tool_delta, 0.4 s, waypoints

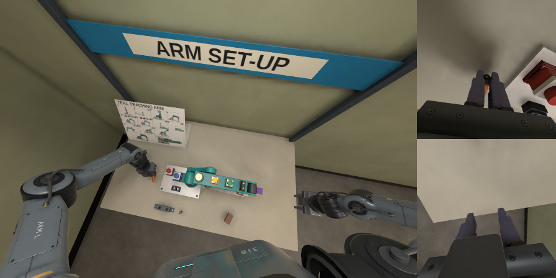R 446 761 -40, 0 100 0, 19 0 98, 42. L -351 904 114, 5 97 -23, 100 -3 6, 13. Base. Camera 1703, 0 93 36, 100 0 0

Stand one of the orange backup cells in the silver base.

R500499500500500500500 L465541465465533541487 B500500500
